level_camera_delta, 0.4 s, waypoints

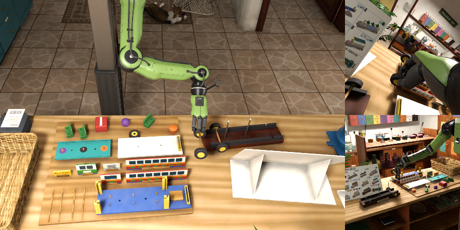R 159 995 899, 0 98 -21, -2 -21 -98, 11, tips 15 36 124, 22 61 126, 4 61 126, -12 55 122. Base. Camera 1172, 3 72 70, 100 -4 0

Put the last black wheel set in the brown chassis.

R554471577517504500489t501519493i499488496m500491496r500500500 B500500500
